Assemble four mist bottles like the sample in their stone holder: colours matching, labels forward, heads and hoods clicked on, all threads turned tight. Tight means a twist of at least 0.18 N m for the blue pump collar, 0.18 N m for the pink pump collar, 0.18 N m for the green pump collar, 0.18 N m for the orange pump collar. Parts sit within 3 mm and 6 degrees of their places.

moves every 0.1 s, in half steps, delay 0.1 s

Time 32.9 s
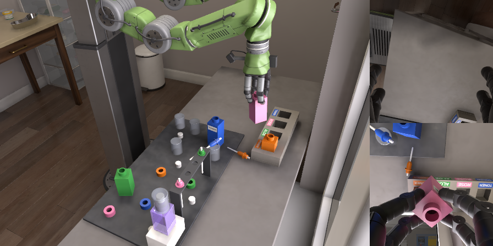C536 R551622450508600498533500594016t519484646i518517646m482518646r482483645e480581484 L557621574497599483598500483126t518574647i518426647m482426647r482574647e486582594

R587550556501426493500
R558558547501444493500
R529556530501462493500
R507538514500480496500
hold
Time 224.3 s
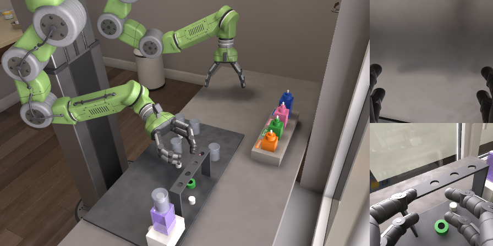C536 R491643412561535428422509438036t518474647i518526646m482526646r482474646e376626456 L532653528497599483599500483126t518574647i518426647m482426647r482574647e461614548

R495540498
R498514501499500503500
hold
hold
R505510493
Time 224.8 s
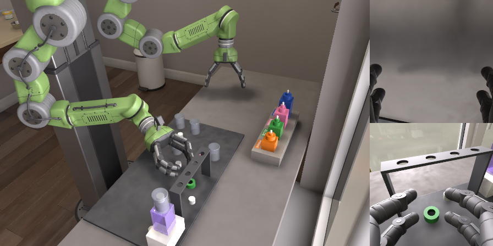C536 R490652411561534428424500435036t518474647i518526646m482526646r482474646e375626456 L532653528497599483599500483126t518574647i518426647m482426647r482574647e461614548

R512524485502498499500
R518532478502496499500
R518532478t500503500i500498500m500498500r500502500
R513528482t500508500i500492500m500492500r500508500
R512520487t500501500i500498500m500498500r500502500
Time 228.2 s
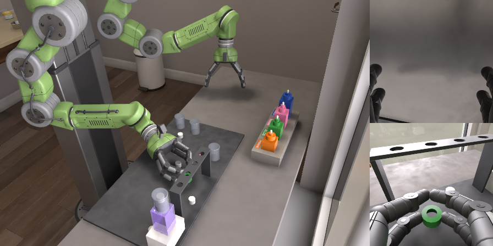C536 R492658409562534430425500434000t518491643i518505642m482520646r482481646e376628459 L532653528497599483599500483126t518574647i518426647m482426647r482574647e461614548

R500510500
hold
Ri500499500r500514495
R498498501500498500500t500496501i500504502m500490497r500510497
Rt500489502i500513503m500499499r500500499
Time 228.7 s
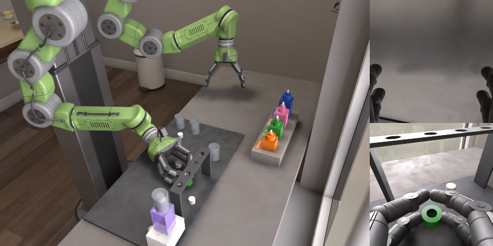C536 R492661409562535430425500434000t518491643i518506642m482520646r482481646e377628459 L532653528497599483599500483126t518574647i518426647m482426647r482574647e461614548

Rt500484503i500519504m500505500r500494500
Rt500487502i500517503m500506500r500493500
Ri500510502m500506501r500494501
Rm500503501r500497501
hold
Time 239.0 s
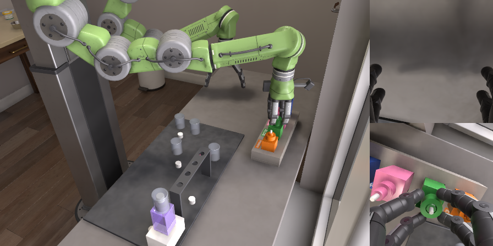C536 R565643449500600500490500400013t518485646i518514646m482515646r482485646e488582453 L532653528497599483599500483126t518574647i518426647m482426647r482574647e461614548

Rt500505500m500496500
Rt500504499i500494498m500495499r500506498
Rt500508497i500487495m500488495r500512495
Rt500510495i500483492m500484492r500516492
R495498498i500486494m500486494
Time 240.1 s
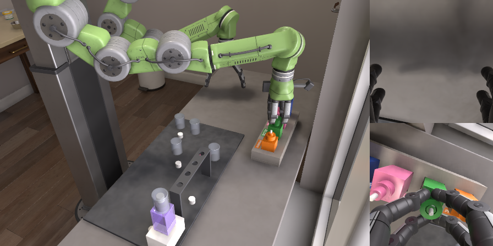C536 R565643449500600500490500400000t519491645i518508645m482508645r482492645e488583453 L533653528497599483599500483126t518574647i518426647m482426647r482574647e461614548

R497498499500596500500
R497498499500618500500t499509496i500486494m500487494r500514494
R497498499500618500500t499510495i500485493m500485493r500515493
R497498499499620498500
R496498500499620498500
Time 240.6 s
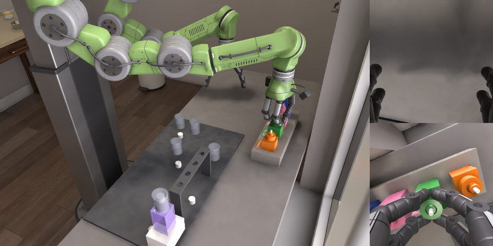C536 R565643449500600500419500442000t519491645i518507645m482508645r482492645e488586453 L533653528497599483599500483126t518574647i518426647m482426647r482574647e461614548

R496500500500620500500
R497500499500620500500
R497498499500620500500
R497498499500620500500
R497498499502620499500
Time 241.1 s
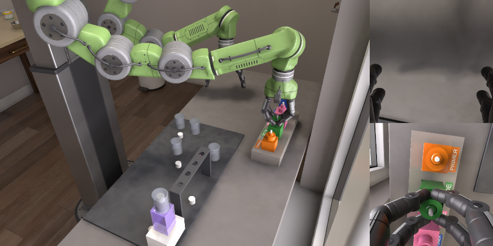C536 R565643449500600500410500544000t519492645i518507645m482508645r482492645e488591453 L533653528497599483599500483126t518574647i518426647m482426647r482574647e461614548

R497498499500620500500
R496498500500620500500
R497498499500620500500
R497498499500620500500
R497498499500620500500
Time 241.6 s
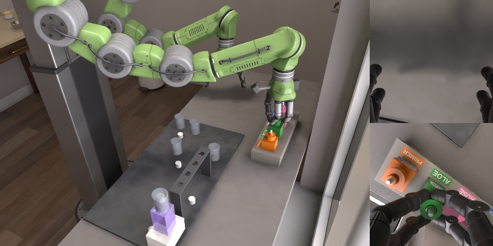C536 R565644449500600500496500600000t519492645i518507645m482508645r482492645e489594453 L533653528497599483599500483126t518574647i518426647m482426647r482574647e461614548

R497498499499620498500
R496498500499622498500
R496498500502622499500
R497498499502620499500
R497498499500620500500
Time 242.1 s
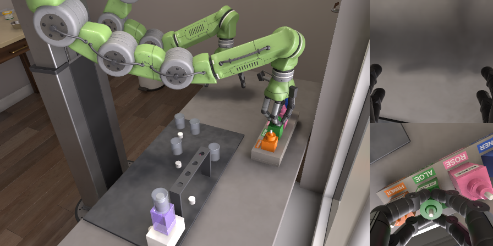C536 R565644449500600500586500551000t519492645i518507645m482508645r482492645e489596453 L533653528497599483599500483126t518574647i518426647m482426647r482574647e461614548

R497498499500620500500t500508497i500489495m500489495r500511495
R497498499500620500500t500503499i500496499m500496499r500504499
R497498499502612499500t500499500i500501500m500501500r500499500
R496498500499572498500t500499500i500501500m500501500r500499500
R495500498499520498500t500498499i500501499m500501499r500499499
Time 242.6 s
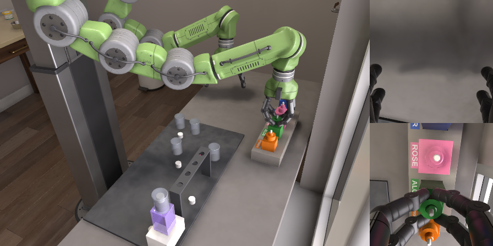C536 R565644449500600500589500454003t519490646i518509646m482510646r482490646e489596453 L533653528497599483599500483126t518574647i518426647m482426647r482574647e461614548

R497500499500454500500t500498499i500502499m500502499r500498499
R497498499500406500500t500494500i500507500m500505500r500494500
R497496499500380500500t499493501i500508501m500508501r500492501
R496498500500376500500t499493501i500508501m500508501
R497498499500376500500t500498501i500503501m500504501r500497501
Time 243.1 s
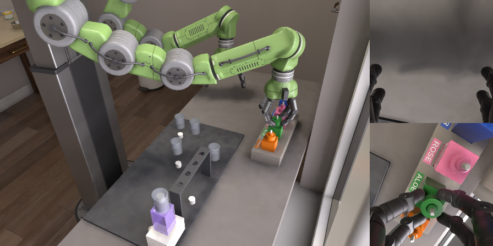C536 R565644449500600500599500513017t518483646i518516646m482516646r482484646e489596453 L533653528497599483599500483126t518574647i518426647m482426647r482574647e461614548

R496500500500376500500r500499500
R497498499500374500500m500499500
R497498499498374501500m500499500
R497498499498374501500
R496498500500376500500
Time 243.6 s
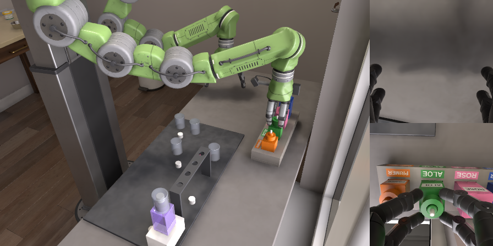C536 R565644449500600500532500595020t519482647i518518647m482518646r482482646e489595453 L533653528497599483599500483126t518574647i518426647m482426647r482574647e461614548

R497498499500376500500
R497498499500374500500
R498498501500374500500
R497498499500376500500
R497498499500376500500
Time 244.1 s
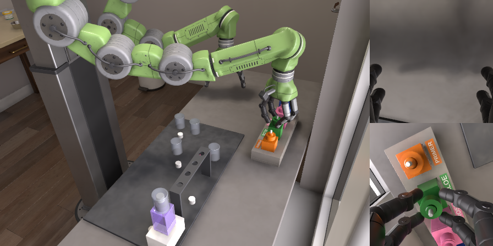C536 R565644449500600500429500570020t519482647i518518647m482518646r482482646e489592453 L533653528497599483599500483126t518574647i518426647m482426647r482574647e461614548

R496498500500376500500
R496498500499374498500
R497498499499374498500
R497498499500376500500
R497498499500376500500t500503500i500497500m500498500r500502500
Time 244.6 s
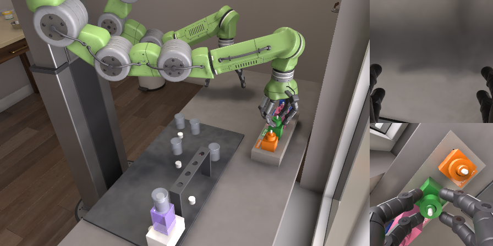C536 R565644449500600500406500466020t519482647i518518647m482518646r482482646e488589453 L533653528497599483599500483126t518574647i518426647m482426647r482574647e461614548

R497498499500376500500t500505500i500495500m500495500r500505500
R497498499500384500500t500505500i500495500
R497498499500424500500t500505500i500494500m500495500r500505500
Rt500504500m500495500r500505500
R496498500500494500500t500503499i500495498m500496499r500504499
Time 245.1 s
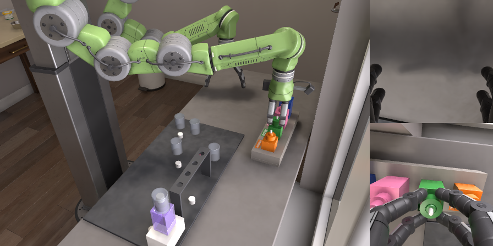C536 R565644449500600500467500406007t519488647i518512647m482513647r482487647e488585453 L533653528497599483599500483126t518574647i518426647m482426647r482574647e461614548

Rt500506497i500490496m500491496r500509496
Rt500508496i500488494m500488494r500512494
Ri500489495m500489495r500511495
R497498499499522498500t500507497i500489495m500489495r500511495
R497498499499564498500t499507497i500489495r500511495
R497498499500600500500t499508497i500488495m500489495r500512495
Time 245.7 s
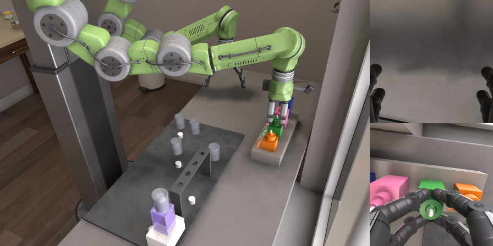C536 R565644449500600500463500407001t519492645i518508645m482508645r482490645e488585453 L533653528497599483599500483126t518574647i518426647m482426647r482574647e461614548

R497498499502614499500t499509496i500487494m500487494r500513494
R498498501502616499500t500510495i500485493m500486493r500515493
R496500500500614500500
R497498499500614500500
R497498499500616500500
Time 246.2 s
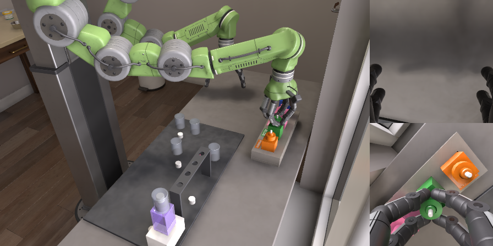C536 R565644449500600500403500477000t519492645i518507645m482508644r482492645e488590453 L533653528497599483599500483126t518574647i518426647m482426647r482574647e461614548

R497498499500616500500
R497498499500616500500
R497498499500616500500
R497498499500614500500
R497498499500614500500
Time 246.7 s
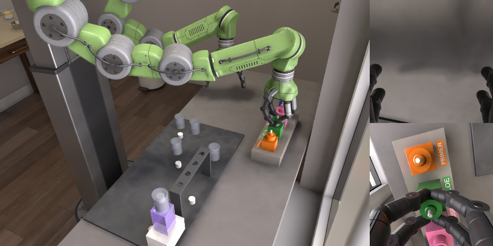C536 R565644449500600500431500572000t519492645i518507645m482508644r482492645e488593453 L533653528497599483599500483126t518574647i518426647m482426647r482574647e461614548

R497498499500616500500
R496500500500616500500
R496498500500616500500
R497498499500616500500
R497498499501616497500
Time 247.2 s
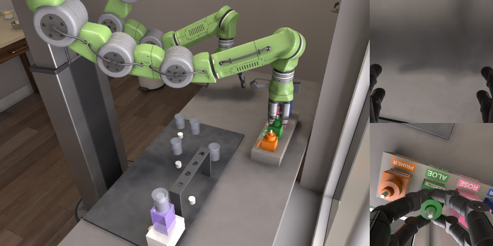C536 R565644449500600500526500597000t519492645i518507645m482508644r482492645e489595453 L533653528497599483599500483126t518574647i518426647m482426647r482574647e461614548

R497498499501614497500
R496498500500614500500
R497498499500616500500
R497498499500616500500
R497498499502616499500t500505498i500492497m500492497r500508497
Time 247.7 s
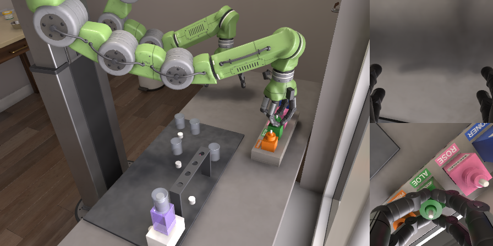C536 R565644449500600500596500527000t519492645i518507645m482508644r482492645e489596453 L533653528497599483599500483126t518574647i518426647m482426647r482574647e461614548

R497498499502616499500t500501500i500499500m500499500r500501500
R496498500500594500500t500499500i500501500m500501500r500499500
R496500500500550500500t500499499i500501499m500501499r500499499
R496498500499492498500t500498499i500501499m500501499r500498499
R497498499499432498500t500498500i500502500m500502500r500498500
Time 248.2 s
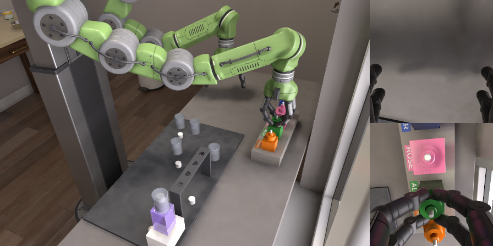C536 R565644449500600500585500447002t519490645i518509645m482510645r482490645e489596453 L533653528497599483599500483126t518574647i518426647m482426647r482574647e461614548

R497498499500394500500t499494501i500507501m500506501r500494501
R497498499500378500500t499492502i500509501m500509502r500493502
R497498499500376500500t499491502i500508501m500510502r500494501
R497498499498374501500t500497501i500503501m500504502r500498501
R496498500498374501500m500500501
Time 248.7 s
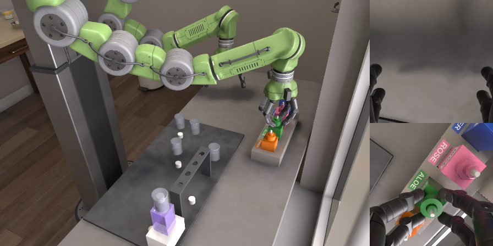C536 R565644449501600500596499529019t519482647i518518646m482518646r482482646e489596453 L533653528497599483599500483126t518574647i518426647m482426647r482574647e461614548

R496498500500374500500i500499500
R497498499500376500500
R497500499500376500500
R497498499500374500500
R497498499498374501500
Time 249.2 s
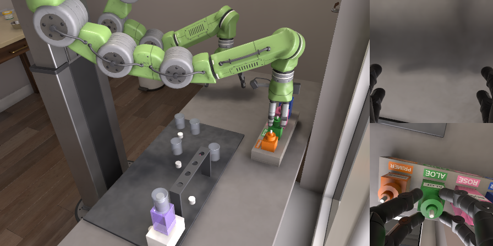C536 R565644449500600500515500599020t519482647i518518647m482518647r482482647e489595453 L533653528497599483599500483126t518574647i518426647m482426647r482574647e461614548

R497498499498376501500
R496498500500376500500
R496498500500376500500
R497498499500374500500
R497498499500374500500
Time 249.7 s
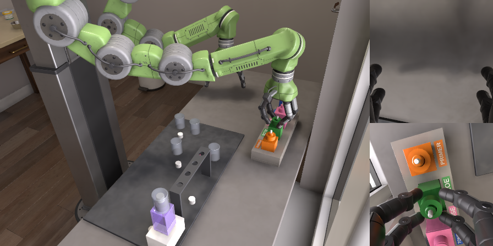C536 R565644449500600500418500557020t519482647i518518647m482518647r482482647e488592453 L533653528497599483599500483126t518574647i518426647m482426647r482574647e461614548

R497498499500376500500
R497498499500376500500
R498498501500376500500
R497498499500374500500t500506500i500495500m500494500r500505500
R496498500500374500500
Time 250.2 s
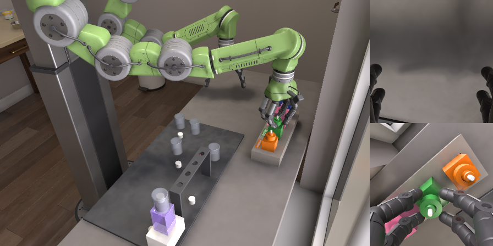C536 R565644449500600500413500451020t519482647i518518647m482518647r482482647e488588453 L533653528497599483599500483126t518574647i518426647m482426647r482574647e461614548

R497498499500398500500t500506500i500495500m500494500r500506500
R497498499500444500500t500504500i500495500m500495500r500505500
R497498499t500504498i500494498m500494497r500506498
Rt500508496i500488495m500487494r500512495
hold
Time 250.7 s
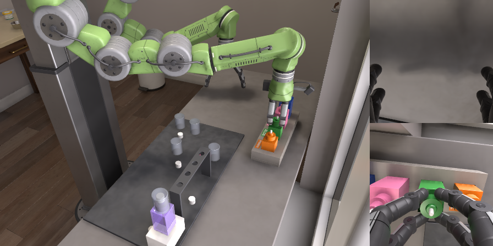C536 R565644449500600500465500406005t519490647i518511647m482511647r482489647e488585453 L533653528497599483599500483126t518574647i518426647m482426647r482574647e461614548

R497498499501524497500t499507497i500490495m500489495r500511495
R497498499501570497500t499508497i500490496m500489495r500511495
R497498499500608500500i500489495m500488494r500513494
R497498499500622500500t500509496i500488495m500486494r500513494
R497498499500624500500t500510496i500486494m500485493r500515493
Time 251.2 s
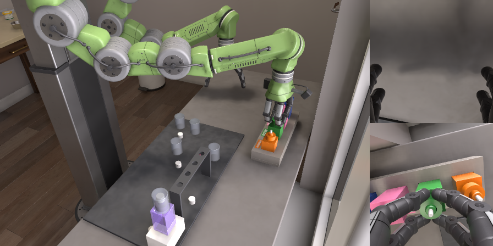C536 R565644449500600500429500430001t519491646i518508645m482508645r482491645e488588453 L532653528497599483599500483126t518574647i518426647m482426647r482574647e461614548

R496500500500626500500t500510495i500486493m500484493
R497498499500626500500m500485493
R497498499500624500500t499509496i500487494m500486494r500514494
R497498499500624500500
R496498500500626500500
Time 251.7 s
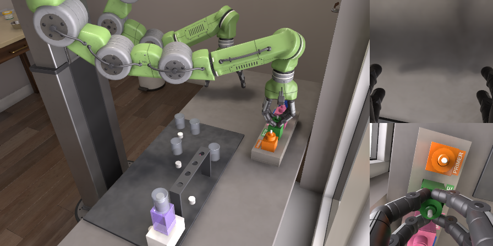C536 R565644449500600500406500533000t519492645i518508645m482507645r482492645e488591453 L533653528497599483599500483126t518574647i518426647m482426647r482574647e461614548

R496498500500626500500t499508496i500489495m500487494r500512494
R497498499499626498500t499508497m500488495r500512495
R497498499499624498500t499507497i500490496m500489495r500511495
R497498499502624499500
R497498499502626499500i500492497m500490496r500510496
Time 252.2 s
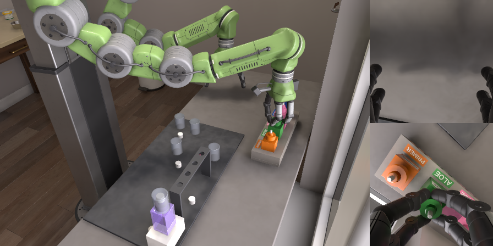C536 R565644449500600500488501599000t519492646i518508645m482507646r482492646e489595453 L533653528497599483599500483126t518574647i518426647m482426647r482574647e461614548

R497498499500626500500t500506497m500491496r500509496
R497498499500624500500t500506498i500493497r500508497
R496500500500624500500t500505498m500492496r500507497
R496498500502626499500
R497498499502626499500t499504498i500494498m500493497r500507497
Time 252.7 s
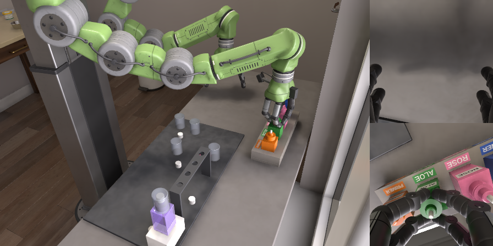C536 R565645449500600500584500554001t519492646i518508645m482508646r482491646e489596453 L533653528497599483599500483126t518574647i518426647m482426647r482574647e461614548

R497498499500624500500t500502499i500497499m500496499r500504499
R497498499500624500500t500501500i500499500m500499500r500501500
R497498499499602498500t500499500i500501500m500501500r500499500
R496498500499556498500t500499500i500501500r500499500
R496498500500494500500t500498499i500502499m500502499r500498499
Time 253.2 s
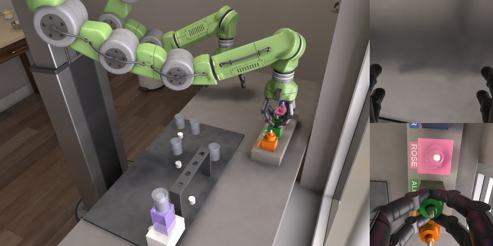C536 R565645449500600500588500453003t519490647i518509646m482509646r482490647e489597453 L533653528497599483599500483126t518574647i518426647m482426647r482574647e461614548

R497498499500434500500t500498500i500503500r500497500
R497498499500394500500t499492500i500508500m500508500r500492500
R496500500500378500500t499492500i500509500m500509500r500492500
R497498499500374500500t499493500i500507500m500508501r500495500
R497498499500374500500t500499501i500502501m500503501
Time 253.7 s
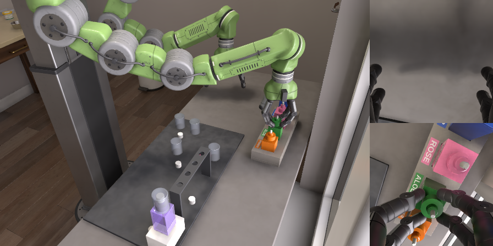C536 R565645449500600500600500507017t519483646i518516646m482516646r482483646e489597453 L533653528497599483599500483126t518574647i518426647m482426647r482574647e461614548

R497498499500374500500i500499501
R496498500500376500500t500501500m500499500
R497498499498376501500
R497498499498376501500
R497498499500374500500
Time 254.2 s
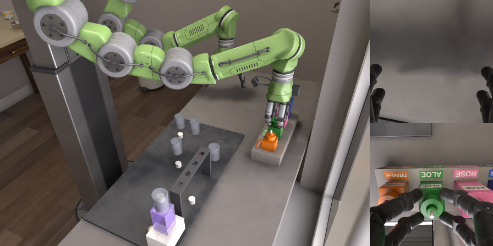C536 R565645449500600500537500593020t518482647i518518647m482518647r482482646e489595453 L533653528497599483599500483126t518574647i518426647m482426647r482574647e461614548

R496498500500374500500
R496498500500376500500
R497498499500376500500
R497498499500376500500
R497498499500376500500
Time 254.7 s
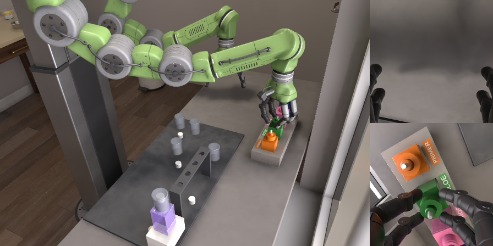C536 R565645449500600500432500574020t518482646i518518647m482518646r482482646e488593453 L533653528497599483599500483126t518574647i518426647m482426647r482574647e461614548

R497498499500374500500
R497498499500374500500
R497498499499376498500
R496498500499376498500
R496498500500374500500
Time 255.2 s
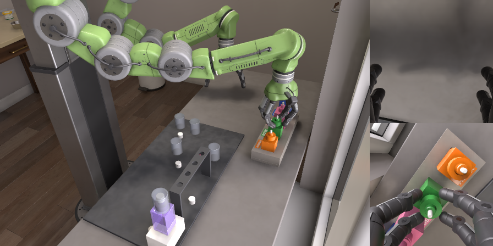C536 R565645449500600500404500472020t518482646i518518647m482518646r482482646e488589453 L533653528497599483599500483126t518574647i518426647m482426647r482574647e461614548

R497500499500374500500
R499498498500376500500t500505500i500495500m500495500r500504500
R497498499500376500500
R498496501500398500500i500495500r500504500
R496500500500444500500t500505500i500495500m500495500r500504500
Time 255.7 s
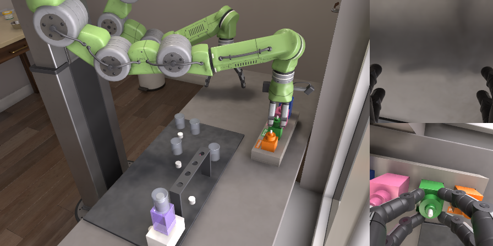C536 R565645449500600500483500401013t518485646i518515647m482515647r482484646e488585453 L533653528497599483599500483126t518574647i518426647m482426647r482574647e461614548

Rm500495500r500504500
Rr500504500
Rt500503499i500494498m500496499r500504499
R497498499500520500500t500506497i500490495m500491496r500508496
R497498499500564500500t500507496i500488494m500489494r500510495
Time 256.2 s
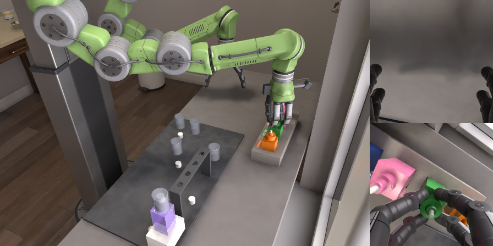C536 R565645449500600500508500400005t519489647i518511647m482511647r482488647e488584453 L533653528497599483599500483126t518574647i518426647m482426647r482574647e461614548

R498498501499600498500t500507497i500489495m500490495r500510496
R497498499499614498500t500508496i500488494m500488494r500511495
R496498500500616500500t500509496i500486494m500487494r500513494
R497498499502616499500t500510495i500486493r500514493
R497498499502614499500m500486494r500514494
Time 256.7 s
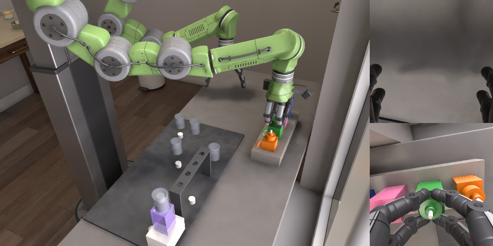C536 R565645449500600500434500425000t519491645i518507645m482508645r482491645e488588453 L533653528497599483599500483126t518574647i518426647m482426647r482574647e461614548

R497498499500614500500t499510496
R497498499500616500500i500486493
R498498501500616500500
R497498499500616500500
R497498499500616500500
